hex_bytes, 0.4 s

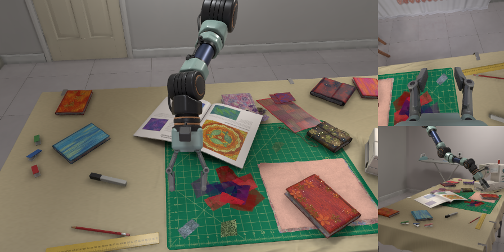R -8 554 429, 1 73 -68, -100 0 -1, 60. Camera 750, -1 65 76, 100 1 0

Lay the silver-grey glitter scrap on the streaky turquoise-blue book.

68D7FE98A800800800605
